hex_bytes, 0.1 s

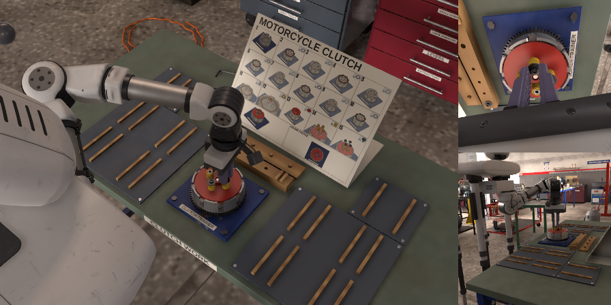R -5 921 721, 0 100 0, -50 0 -87, 13. Base. Camera 1026, 0 76 65, 100 0 0

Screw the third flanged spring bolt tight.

8008008008017FF7F2FEF800800800
